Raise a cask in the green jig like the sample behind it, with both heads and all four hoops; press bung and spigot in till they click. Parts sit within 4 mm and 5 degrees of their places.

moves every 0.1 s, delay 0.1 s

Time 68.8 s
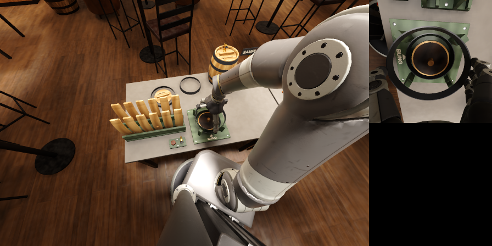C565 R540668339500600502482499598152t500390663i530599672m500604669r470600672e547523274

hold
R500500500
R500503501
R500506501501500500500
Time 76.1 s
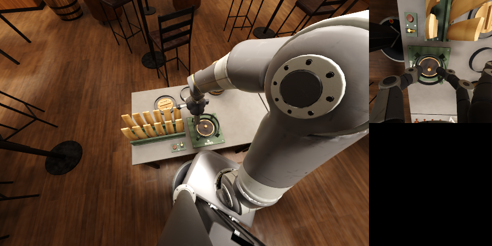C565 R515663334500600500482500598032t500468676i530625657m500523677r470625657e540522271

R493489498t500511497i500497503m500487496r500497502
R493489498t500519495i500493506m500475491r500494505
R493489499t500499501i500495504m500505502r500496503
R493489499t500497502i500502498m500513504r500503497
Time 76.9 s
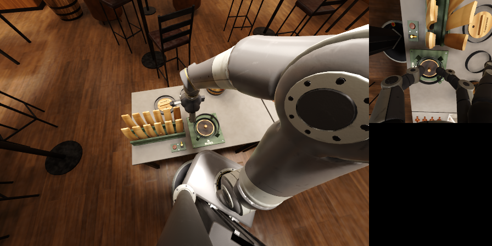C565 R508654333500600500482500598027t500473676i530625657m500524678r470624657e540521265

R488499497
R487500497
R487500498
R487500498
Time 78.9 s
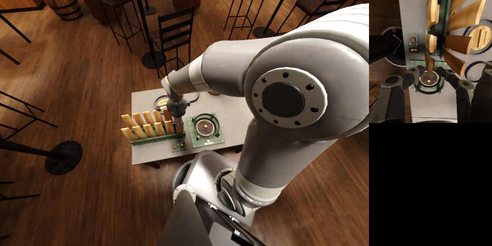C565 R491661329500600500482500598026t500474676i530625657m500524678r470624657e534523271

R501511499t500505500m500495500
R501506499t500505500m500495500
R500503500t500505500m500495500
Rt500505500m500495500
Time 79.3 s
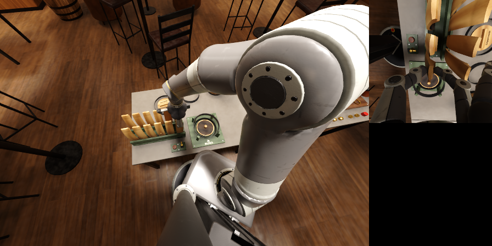C565 R492665329500600500482500598014t500480676i530625657m500518678r470624657e532525274

Rt500501500m500498500
Rt500505498i500498502m500490496r500498502
R501499500t500511495i500494505m500482491r500495505
R501494500500501500500t500515493i500491508m500476488r500493506
R500487500i500492507m500478490r500492506
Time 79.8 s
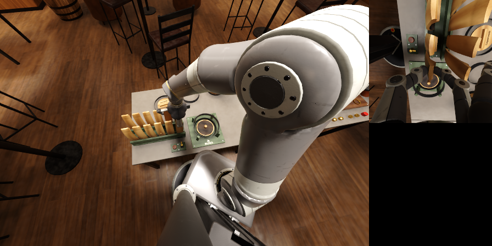C565 R492665329500600500482500598010t500482676i530623659m500515678r470623658e532525274

R500475499i500492506m500477490r500492506
R502464500500499500500t500514494i500492506r500492506
R509459501500496500500i500494504r500492505
R518460503500490500500i500498501r500492505
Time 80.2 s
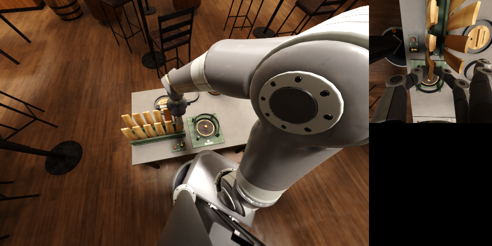C565 R492655329500600500482500598009t500483675i530610669m500515678r470613666e536522268

R532471506500481500500r500492505
R544483509499473500500r500492505
R549492509499469499500r500492505
R549497509500468499500
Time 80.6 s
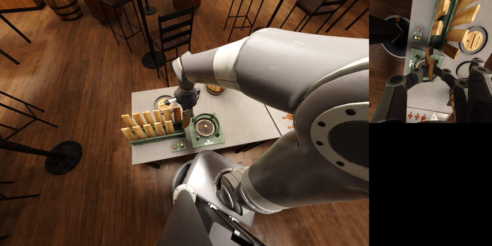C565 R505642332499600500456499590009t500483675i530604673m500515678r470604672e543519258

R549500509500467499500
R549501509500467499500
R549501510500468499500
R548500509500468499500
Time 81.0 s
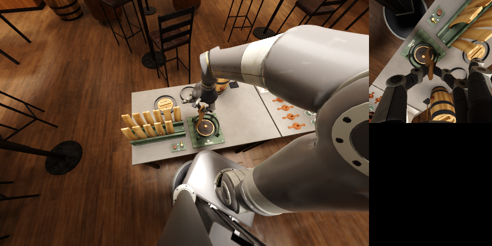C565 R527642336499600500418499558009t500483675i530603673m500515678r470598675e546518255

R548500509500467499500
R548500509500468499500
R547500509500469499500
R539500507500474499500
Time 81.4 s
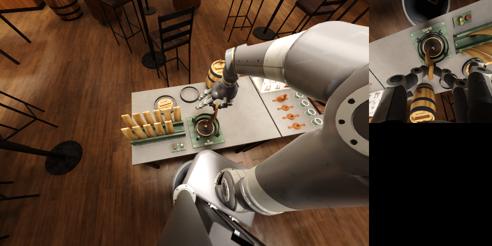C565 R548642340499600500401499512009t500483675i530603673m500515678r470598675e549518258

R526500504500482499500
R514499502500490499500
hold
hold
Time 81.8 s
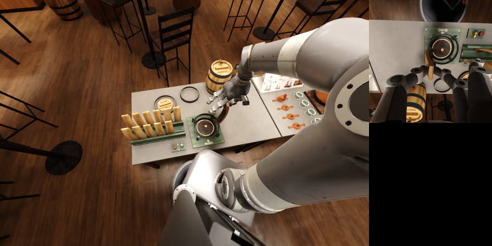C565 R561642342500600499401500483009t500483675i530603673m500515678r470598675e551519260

R499500500
hold
R500502500
R501506500501500500500
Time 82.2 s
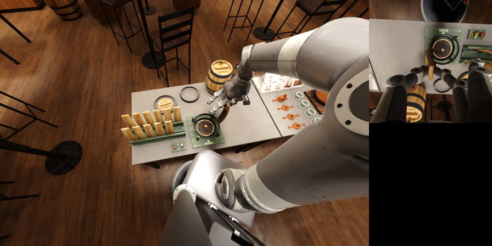C565 R561642342500600499402500483009t500483675i530603673m500515678r470598675e551519260

R500513500
R499520499
R499525499
R499527499
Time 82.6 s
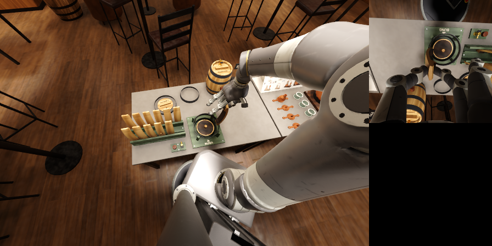C565 R561648342500600500402500483009t500483675i530603673m500515678r470598675e552520263

R498526499e498505517
R498523500e497505516
R498519500
R499515499
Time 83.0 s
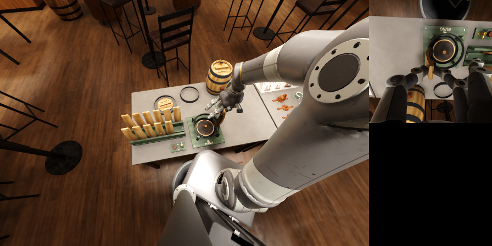C565 R560659342500600500402500483009t500483675i530603673m500515678r470598675e551522271

R500510499
R500505500
R500502500t500507497i500503499m500488495
R500501500500500501500t500501500i500501500m500499500
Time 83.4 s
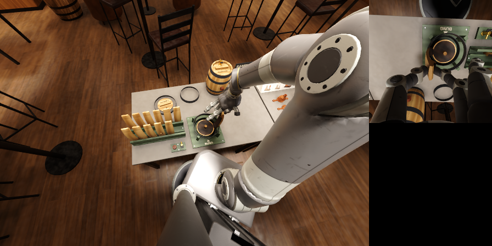C565 R560664342500600500401500483009t500483675i530603673m500515678r470598675e551523274

R500501500t500498500m500501500
Rt500497500m500503500
Rt500496500m500503500
Rt500492500i500506496m500508500r500508496
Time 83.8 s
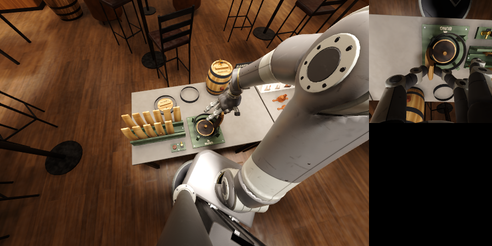C565 R560664342499600500401499483013t500481676i530603673m500517678r470598675e552523275

Ri500508495r500515491
Rt500495500i500515489r500514491
Ri500511492r500511492
Ri500514489r500511492
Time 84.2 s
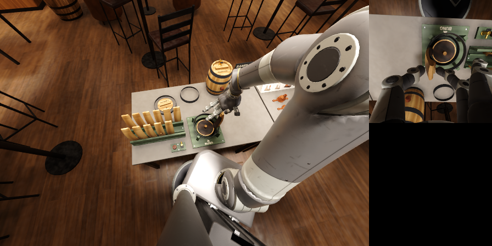C565 R560665342499600500401499483027t500474676i530609670m500524678r470610669e552523275

R500499500i500512490r500511491
R500495500
R498488500i500508493r500505496
R491481501500502500500i500505496
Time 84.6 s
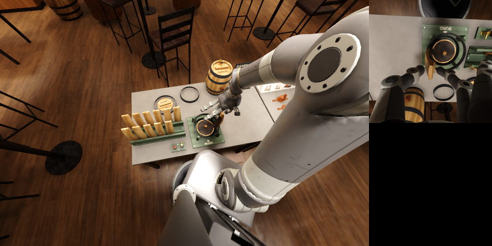C565 R559664342499600500401499483029t500473676i530619662m500525678r470622659e552523274

R480475502500505500500i500505496
R466477504500512500500
R453484506500522500500
R447491508500530500500
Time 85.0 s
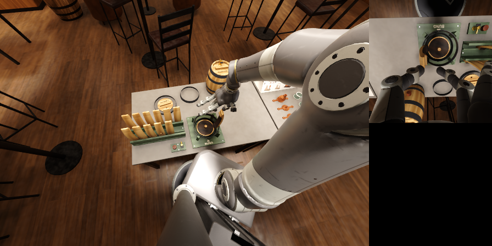C565 R551654343499600501400499492029t500473676i530624658m500525678r470624657e549521268

R447497508500533500500i500502498
R449500506499534500500
R450501506500535501500
R450501507500535501500i500503497
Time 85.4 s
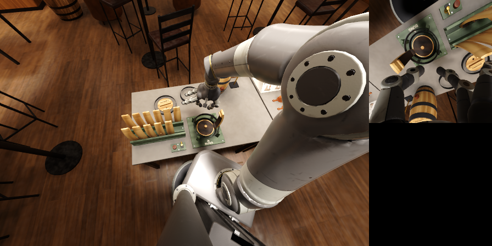C565 R528652346501600500408500540029t500473676i530623659m500525678r470624657e543522270

R449501507500536501500
R447501507500537501500e475507511
R448503506500536501500
R454508505500532500500
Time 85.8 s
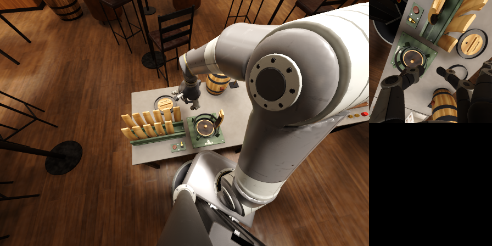C565 R505653349500600500443500582029t500473676i530623659m500525678r470624657e533525275

R464514505501526500500
R477518504501517501500
R488520501501508501500t500505500i500502498m500495500
R497519500
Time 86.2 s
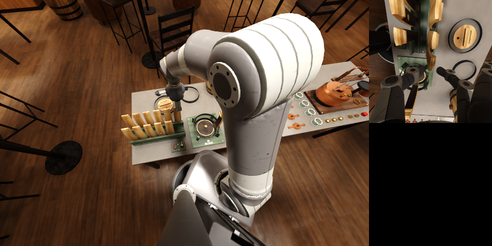C565 R489658351501600500479500598029t500473676i530623659m500525678r470624657e523530281

R500515500500500501500m500495500
R500509500t500505500m500495500
R501505500t500504500m500495500
Rt500504500m500495500
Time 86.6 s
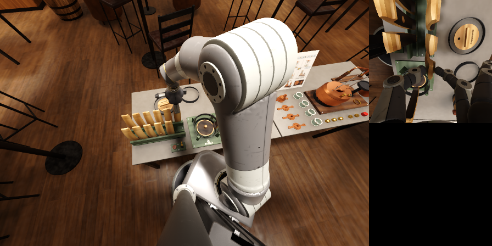C565 R487665351500600500482500598018t500478676i530622660m500520678r470624657e521532284

Rt500505500m500495500
Rt500501500m500498499
Rt500506497i500501499m500489495r500498502
R500499500t500511495i500497502m500481491r500494505
R500494500t500514493i500493505m500477489r500492507
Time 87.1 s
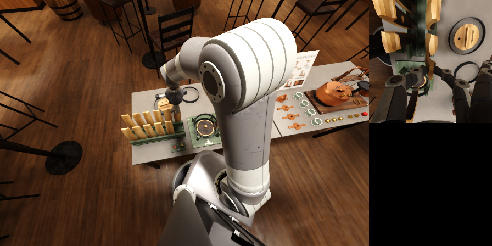C565 R487666351500600500482500598011t500481676i530621660m500516678r470624658e521532284

R500485500t500514494i500492506m500478490r500492506
R501473500i500495503r500492506
R503464500i500498501r500492506
R507459500500496500500r500492505
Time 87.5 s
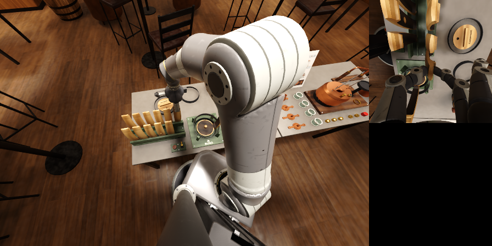C565 R488659351500600500481500598009t500482675i530608670m500515677r470614665e523530281

R515462500500489500500i500503498r500492505
R526472501500479499500
R535483502499470499500r500494504
R541492502499464500500
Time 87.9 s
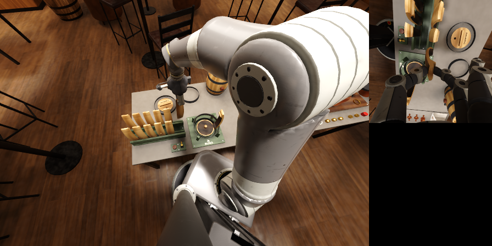C565 R494644352500600501464499593009t500482675i530604673m500515677r470606671e531525274

R543498502500461500500
R542500502500461499500i500503498r500499500
R541500502500462499500
R541500502499462499500
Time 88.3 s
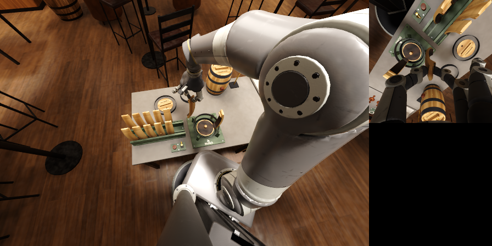C565 R512642353500600501419499559009t500482675i530605672m500515677r470601674e539523271

R542500502500462499500r500498501
R541500502500462500500
R540500502500462500500r500496502
R539500502500463499500e507500499
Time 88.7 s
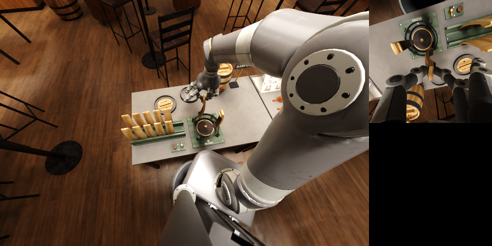C565 R531642354499600500400499505009t500482675i530605672m500515677r470600674e545522270

R539500502500464499500
R537500501500465499500
R531500501500471499500
R520500501500481499500
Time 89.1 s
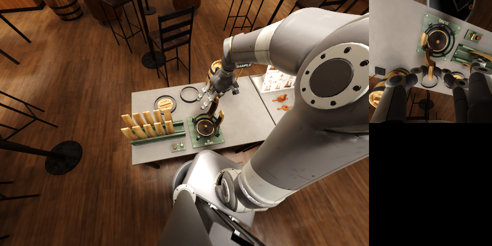C565 R548642354499600500413500451009t500482675i530605672m500515677r470598675e549521270

R509500501500490500500
R503500500
hold
hold
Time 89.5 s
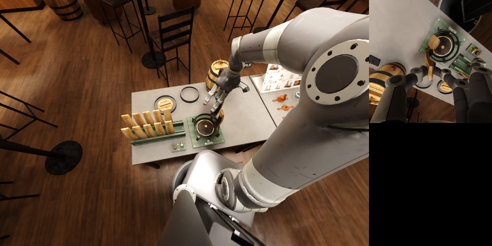C565 R554642355499600500424499435009t500482675i530605672m500515677r470598675e551522270

hold
R502501498
R505504496
R506512494
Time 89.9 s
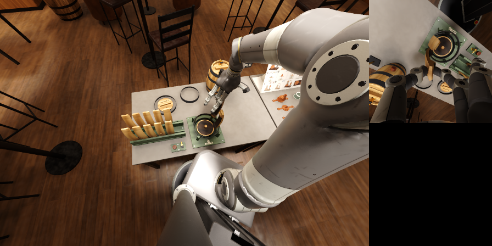C565 R554643354499600500424500436009t500482675i530605672m500515677r470598675e551522270

R506520493
R503526494
R500529496
R498528498
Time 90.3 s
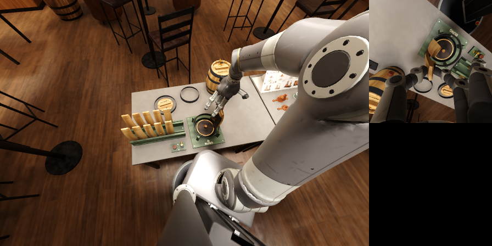C565 R556652352499600500423500436009t500482675i530605672m500515677r470598675e551522273

R499525498
R499519499
R499514499
R500509499
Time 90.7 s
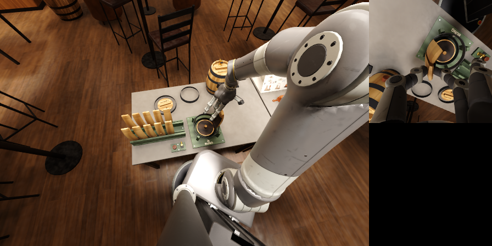C565 R555662351499600500423500436009t500482675i530605672m500515677r470598675e552525279

R500504500t500510496i500502499m500484493r500499500
R500501500t500504499i500501500m500494498
R500501500t500499500m500501500r500501500
Rt500498500m500502500r500501500
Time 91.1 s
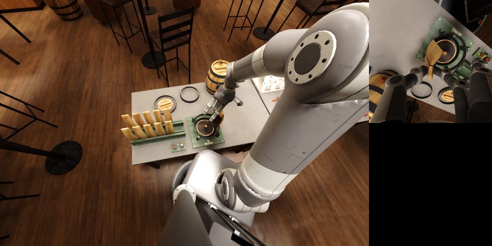C565 R555665351499600500423500436010t500482675i530606671m500515678r470596676e552526281

Rt500497500m500503500
Rt500496500m500504500
Rt500492500i500509494m500508500r500513492
Rt500494500i500514489m500506500r500519488
Ri500511492r500520487
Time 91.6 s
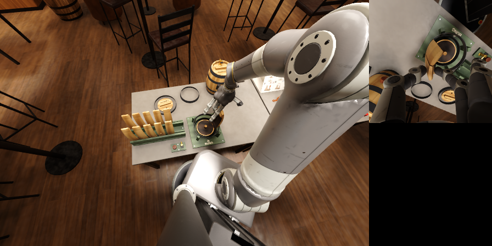C565 R555665351499600500423500436020t500477675i530606671m500520678r470600674e552526281

Ri500508494m500502500r500515489
Ri500509493r500509493
R500498500r500505495
R499492499r500503497
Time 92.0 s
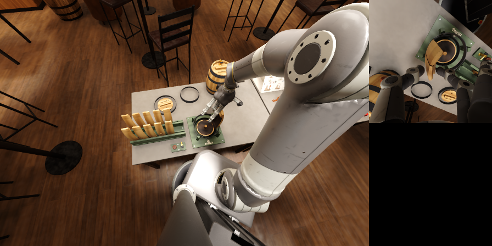C565 R555665351499600500423500436028t500473675i530620661m500525678r470621660e552526281

R496485498500501500500i500503497r500502498
R487478496500504500500i500503497
R476474493500508500500
R462478489500518500500i500504496
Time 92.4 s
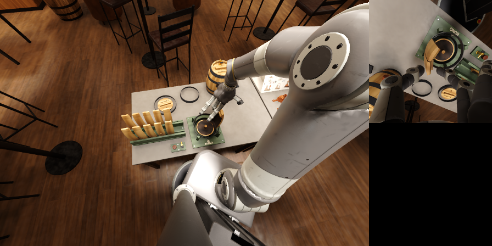C565 R553659350499600500422500438028t500473675i530622660m500525678r470624657e551524276

R453486486499528500500
R453494485499533500500
R456499486499534500500
R458500487500535500500i500503497
